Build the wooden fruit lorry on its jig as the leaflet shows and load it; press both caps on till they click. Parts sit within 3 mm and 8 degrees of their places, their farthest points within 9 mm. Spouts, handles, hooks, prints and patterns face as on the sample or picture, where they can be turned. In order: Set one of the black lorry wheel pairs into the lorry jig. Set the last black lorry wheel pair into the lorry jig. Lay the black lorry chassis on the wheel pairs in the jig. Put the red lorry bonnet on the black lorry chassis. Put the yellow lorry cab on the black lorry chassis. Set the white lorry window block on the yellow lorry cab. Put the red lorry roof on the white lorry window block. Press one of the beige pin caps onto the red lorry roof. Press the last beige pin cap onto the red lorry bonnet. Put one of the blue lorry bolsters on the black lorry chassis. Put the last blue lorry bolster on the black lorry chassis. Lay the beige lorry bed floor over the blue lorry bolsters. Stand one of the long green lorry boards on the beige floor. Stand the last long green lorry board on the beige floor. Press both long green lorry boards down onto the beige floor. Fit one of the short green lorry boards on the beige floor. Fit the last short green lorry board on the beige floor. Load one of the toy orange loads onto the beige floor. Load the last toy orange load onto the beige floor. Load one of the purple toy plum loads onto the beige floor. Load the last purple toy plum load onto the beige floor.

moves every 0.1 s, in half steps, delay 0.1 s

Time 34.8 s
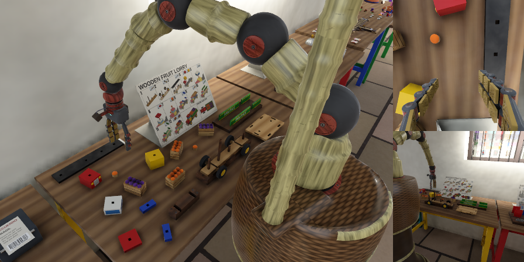C538 R427695474501600500423501564078e493549437

R376510485
R389520487
R413532489
R444540493
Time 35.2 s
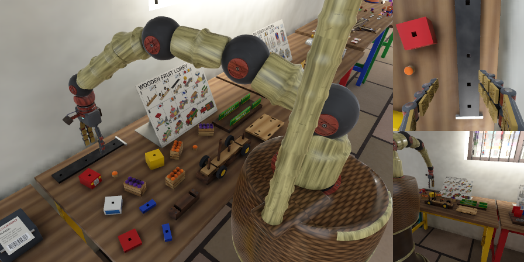C538 R402699471501600500423501564078e483568433

R475536496
R494526500
R503510503
hold
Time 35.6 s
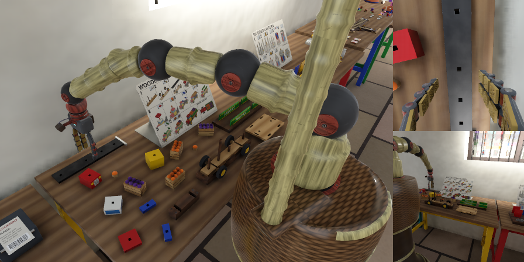C538 R396706470500600500423500564078e480583432

hold
R504496499
hold
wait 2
R507494499
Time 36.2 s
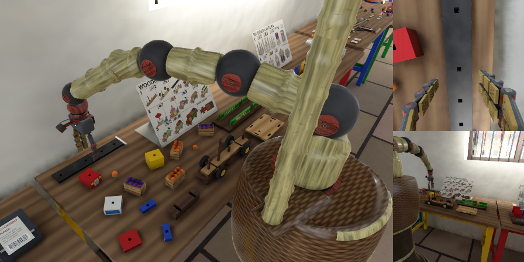C538 R396706471500600500423500564078e480583432

R510494499
hold
hold
hold
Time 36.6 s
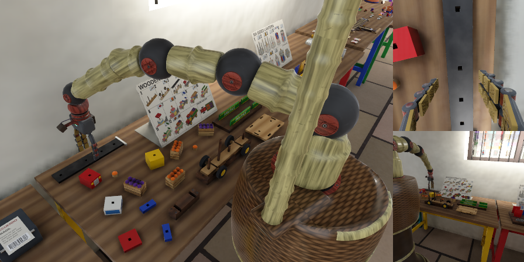C538 R397706471500600500423500564078e480582432

R503500500
R501508501
R500518503
R500526503500502500500
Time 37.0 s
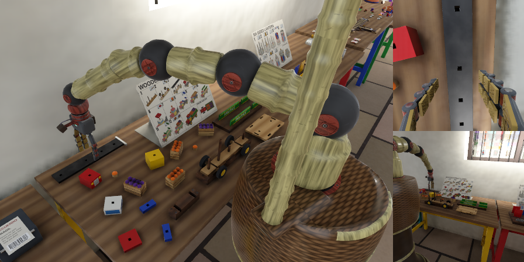C538 R397707471500600500423500564078e480584432

R504522502
R506516500500500500470
R504504499
hold
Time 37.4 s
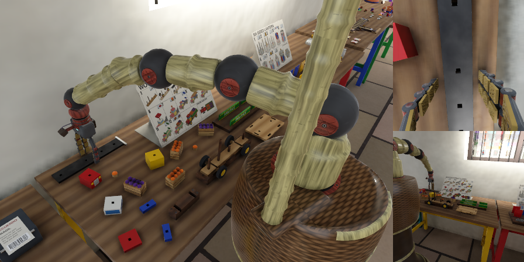C538 R396712472500600500424500565078e480590433

hold
R504496499
hold
hold
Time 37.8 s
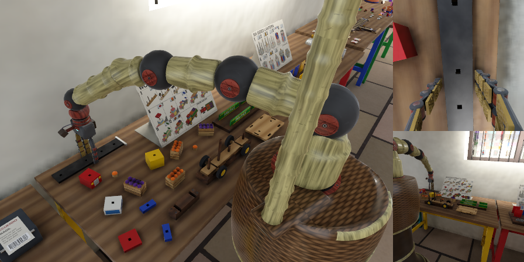C538 R396713471500600500423500564060e480591433

hold
hold
hold
R504486499501500501490
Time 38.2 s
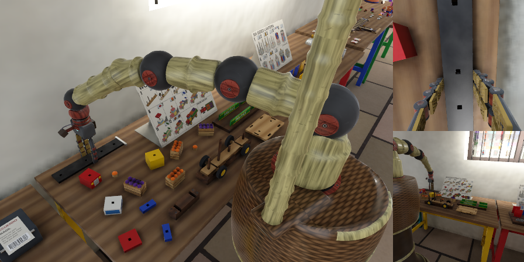C538 R396713471500600500423500564055e480591433

R507474499
R516452496500496500500
R531438492500492500500
R557428490500478500500
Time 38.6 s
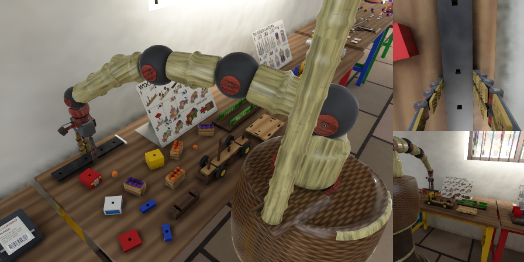C538 R397709471500600500423500564055e480585433

R584430487500464500500
R601440484499446499500
R608452483500432497500
R602464483500424497500
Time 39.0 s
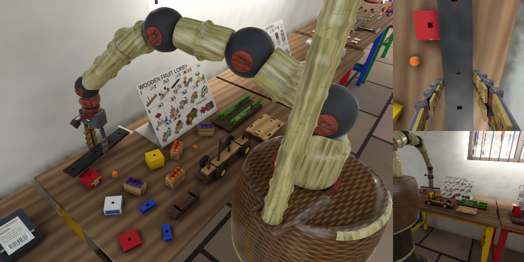C538 R411697469499600500410498544055e486559433

R594470486500420497500
R588474485500420497500
R587474487500420497500
R589472487500422497500
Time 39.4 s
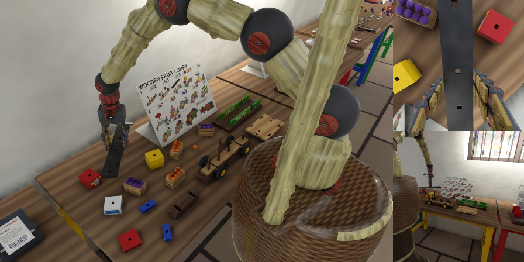C538 R430691466499600500400499491055e495543432

R589470487500420497500
R589472487500420497500
R589474490500420497500
R588472494501422499500
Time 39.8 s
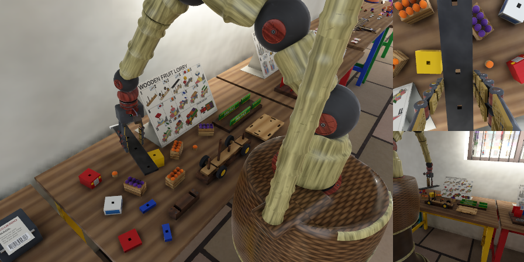C538 R448686463499600500421500439055e503532431

R588472494501422499500
R586472498501420499500
R589472501500420497500
R588472505500420497500
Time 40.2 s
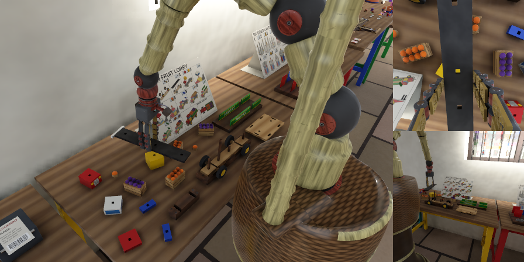C538 R465681462499600500464500407055e512522431

R589472507500422497500
R587472511501422499500
R589470515500420500500
R597470524500420500500
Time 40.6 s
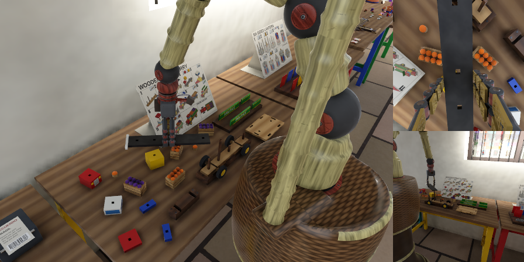C538 R482676464500600500519500402055e523514432

R604468531500424497500
R607468537500436497500
R605470538501450499500
R592480534501468499500
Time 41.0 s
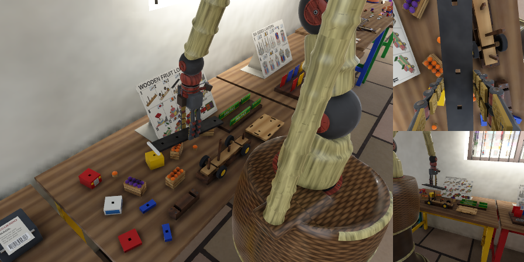C538 R502670469500600499565500424055e536508434

R574490526501482499500
R546502517
R524510508
R508510503
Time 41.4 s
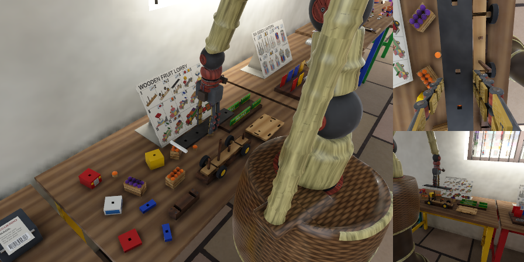C538 R517668475499600500577500436055e545505437

R503502500501500499500
hold
hold
hold
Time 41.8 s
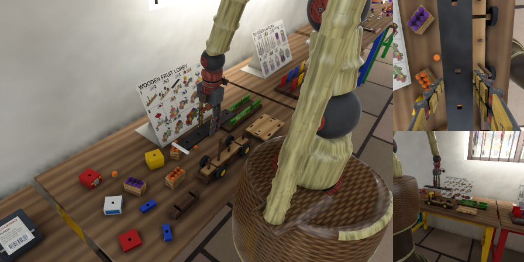C538 R518670475500600500577500436055e544506438

hold
hold
R501498501
hold
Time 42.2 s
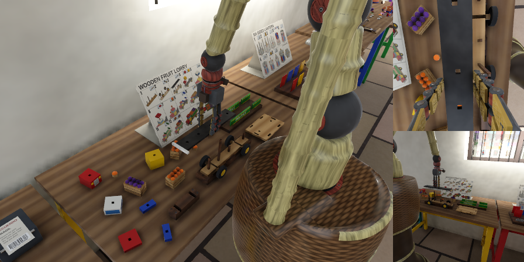C538 R518670475500600500577500436055e544506438

hold
hold
R510498499
R520498501
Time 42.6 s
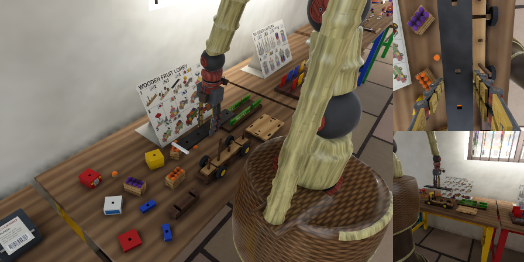C538 R518670475500600500577500436055e544506438

R538500500
R552500500500500500500
R564500500
R569500500
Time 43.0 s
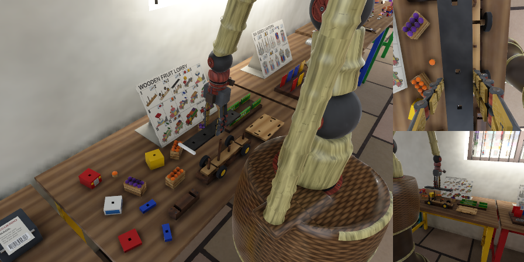C538 R525671475500600500577500436055e548506439

R566502500
R559502499
R545500498
R530498499
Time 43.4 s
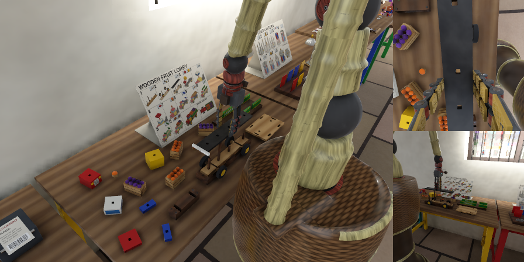C538 R538672475500600500577500436055e554505440

hold
hold
R501496499
hold
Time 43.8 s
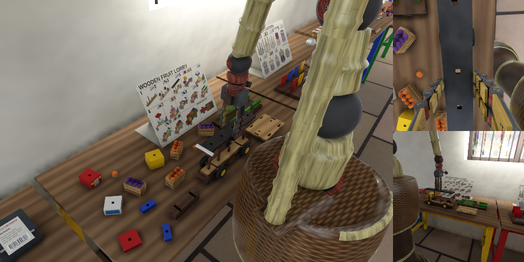C538 R540672476500600500577500436055e556505441

hold
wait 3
R502496496
hold
hold
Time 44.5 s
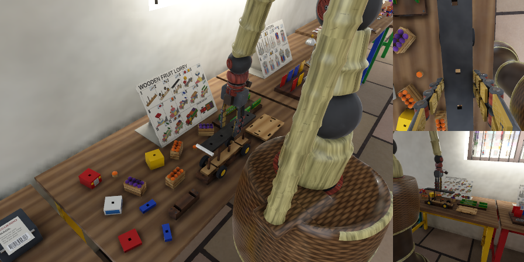C538 R540672475500600500577500436055e556505441

hold
R503498500
R503502500
R501504499
R501506499
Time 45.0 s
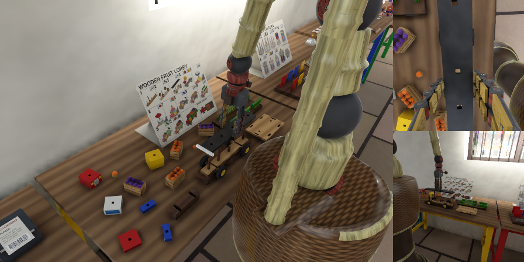C538 R540672475500600500577500436055e556505441

R501506499
R501508499
R501506499
R501506499
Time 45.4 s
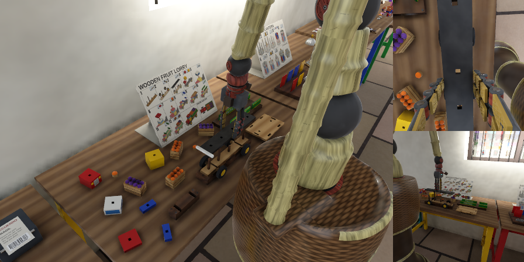C538 R540674475500600500577500436055e556506442

R501504499
R501502499
hold
hold
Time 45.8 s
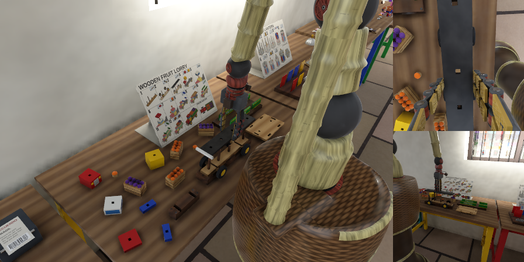C538 R540676475500600500577500436055e555507443

R503504500
R501514499
R501528499
R501538499
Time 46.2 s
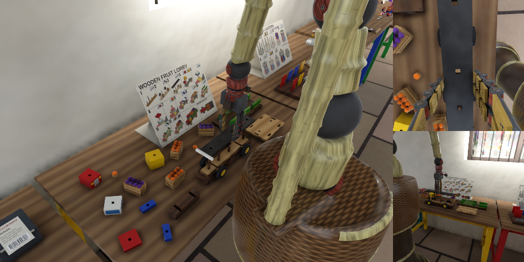C538 R540678475500600500577500436055e554509445

R503544497
R503544497
R501540499
R501534499
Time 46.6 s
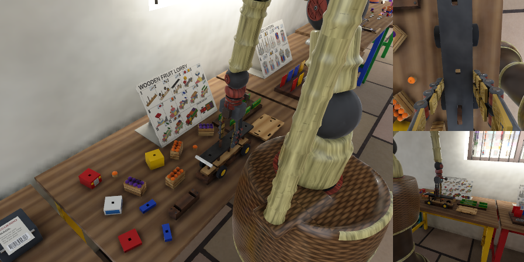C538 R540687475500600500577499436055e552516451

R501524499
R503514497
hold
hold
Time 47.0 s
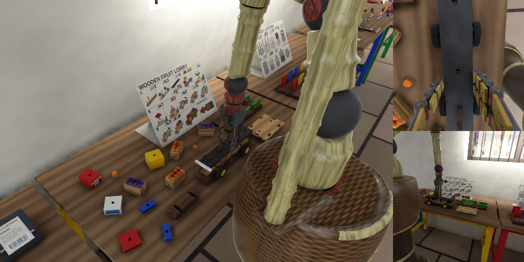C538 R540692475500600500577500436055e550521454

hold
R501500499
R501504499
R501508499
R501508499
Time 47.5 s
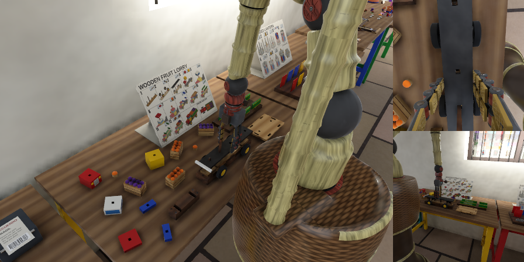C538 R540693475500600500577500436055e550521455

R501508499
R501508499
R501510499
R501510499
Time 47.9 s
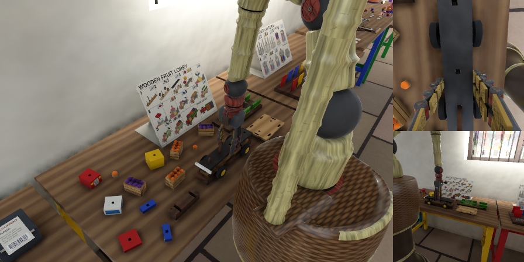C538 R540695475500600500577500436055e549523456

R501508499
R501508499
R503508500
R503508500
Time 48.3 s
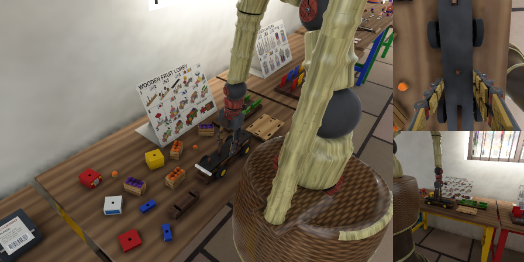C538 R540698475500600500577500436055e548526458

R501508499500500500500
R501510499
R501510499
R501508499
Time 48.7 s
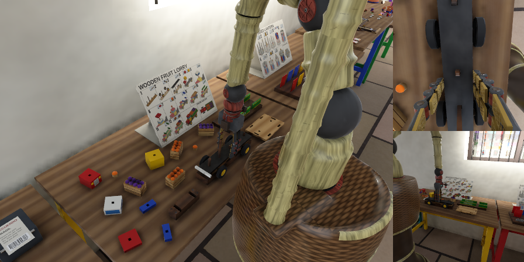C538 R540700475501600500577499436055e548528459

R501504499
hold
hold
hold
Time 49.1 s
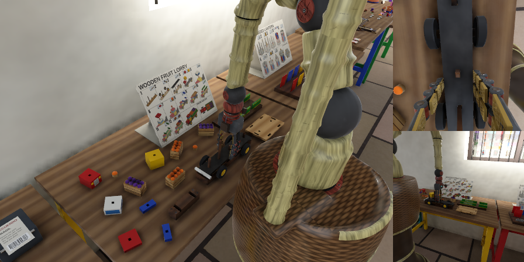C538 R540702475500600500577499436055e547529460

R501498499500500500511
hold
hold
hold
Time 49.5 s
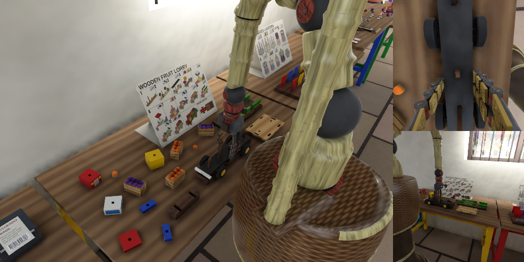C538 R540702475501600500577499436055e547530460

hold
hold
hold
hold
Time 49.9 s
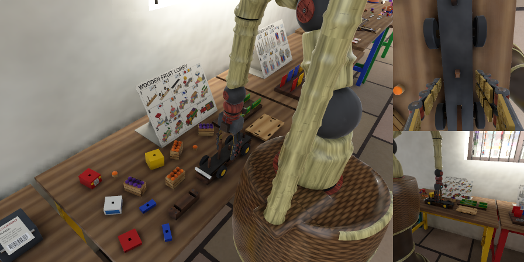C538 R540702475501600500577499436066e547530460

R501492499
R501482499
R500462497500500500508
R497440497
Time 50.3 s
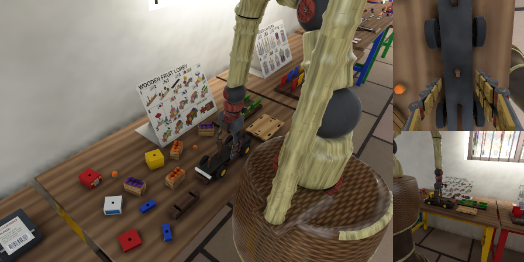C538 R540700475501600500577499436066e548528459

R486420488500504500500
R468408475500508500500
R440416457500516500500
R414440441500522500500
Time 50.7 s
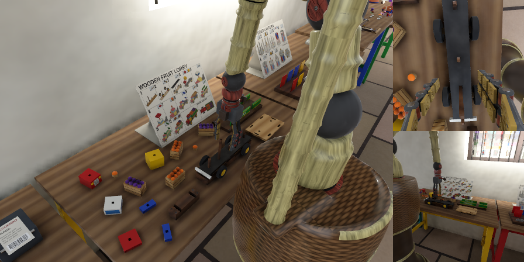C538 R536684472501600500574500433074e549516449

R396470428499528501500
R388492422499536501500
R386506421499540501500
R388510419499542501500
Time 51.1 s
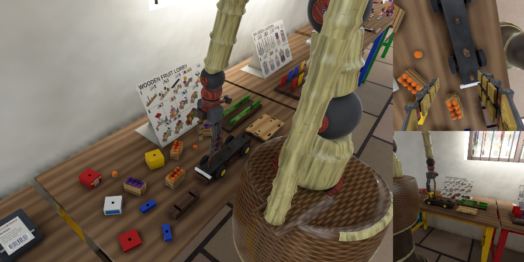C538 R515679458501600501558500419074e539510435

R388510419497544503500
R389508418497546503500
R386508421498544504500
R383508426498544504500
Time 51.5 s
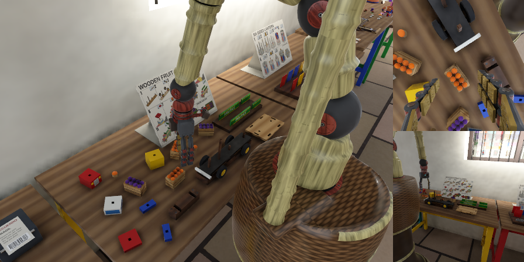C538 R493681443502600501531500405074e524513424

R379510436497544503500
R374510446497544503500
R370510458497544503500
R366510472497546503500
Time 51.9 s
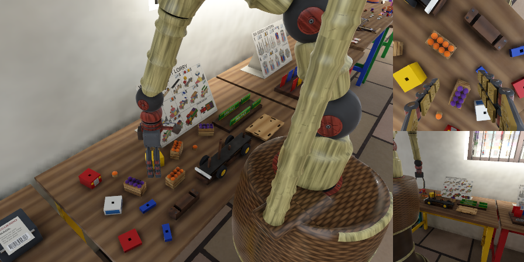C538 R468684431501600501502501400074e511519415

R363510489498546504500
R364510505500544503500
R367510519500540503500
R369510533500536503500
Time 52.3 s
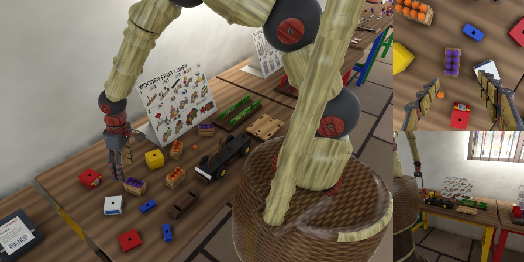C538 R440686429501600500471501404074e499529411

R373512538500528503500
R379518538500520503500
R397528531500514503500
R426540523500508503500
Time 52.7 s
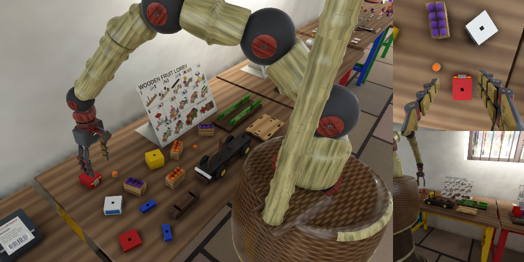C538 R415690437501600500454500411074e488544414

R459542514
R484536507
R499520501
hold
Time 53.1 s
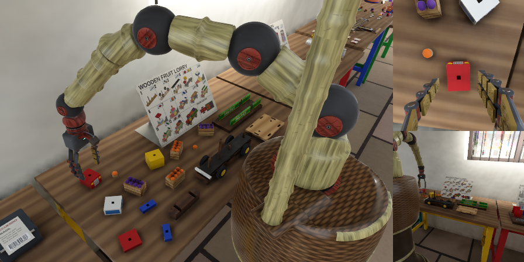C538 R406698439501600500452500412074e482557416

hold
hold
R500506500
R499516501
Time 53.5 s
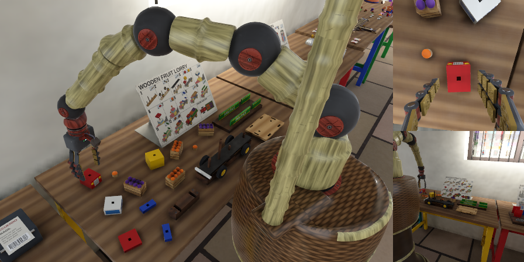C538 R407699439500600500452500412074e482558416

R500534500500502500500
R501542501
R503538500
R503524500500500503469
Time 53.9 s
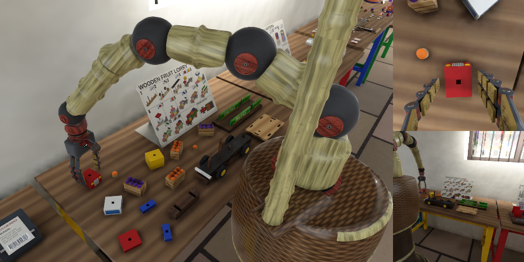C538 R406706440501600500451500413074e480564417

R504510499
R504502499
hold
hold
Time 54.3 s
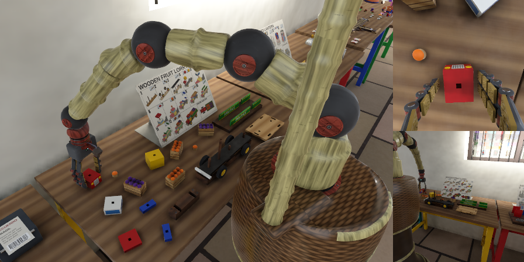C538 R406709440500600500451499413074e480566417

hold
hold
hold
hold
